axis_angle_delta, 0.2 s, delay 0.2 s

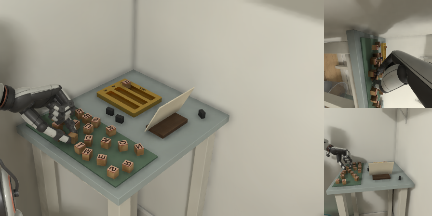R 446 123 33, 19 -70 -69, 97 22 5, 4, tips 21 48 177, 23 86 178, 9 62 100, -14 57 90, -30 57 80. Camera -270 -539 769, 74 38 -55, 49 -87 6

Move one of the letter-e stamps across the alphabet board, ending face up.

position: 0.0 0.1 0.7; gripper: 0.0; thumb: 0.0 0.4 -0.1; index: 0.0 -0.4 -0.1; middle: 0.1 0.0 -0.2; ring: 0.0 0.1 -0.3; little: 0.1 0.0 -0.2
